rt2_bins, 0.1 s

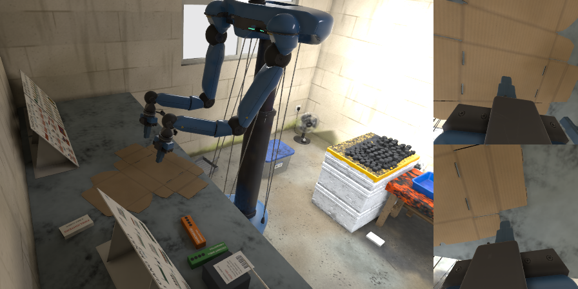R 458 -308 903, 20 5 -98, 27 -96 0, 0. L 510 -54 907, 22 -12 -97, 27 -95 18, 0. Base. Camera 1040 1020 1739, -55 -66 -52, -79 60 8

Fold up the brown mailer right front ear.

0 127 129 120 128 128 128 254 128 128 119 128 128 128 255 128 128 128
